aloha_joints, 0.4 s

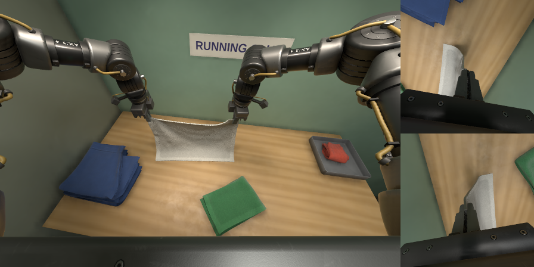R joints 105 17 -119 90 -63 8 73, 591 -161 1084, 12 1 -99, -99 0 -12, 3. L joints 110 24 -126 93 -59 11 68, 593 234 1098, 12 0 -99, 99 0 12, 4. Torso joints 884. Base. Head 0 52. Camera 126 0 1575, 62 0 -78, 0 -100 0
[1.923, 0.424, -2.200, 1.624, -1.028, 0.185, 1.179, 0.03, 1.828, 0.298, -2.069, 1.567, -1.107, 0.133, 1.273, 0.03, 0.884, 0.000, 0.000, 0.000, -0.002, 0.899]

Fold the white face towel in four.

[1.877, 0.386, -2.214, 1.494, -0.983, 0.163, 1.114, 0.05, 1.795, 0.265, -2.093, 1.446, -1.061, 0.105, 1.198, 0.04, 0.885, 0.000, 0.000, 0.000, -0.002, 0.899]
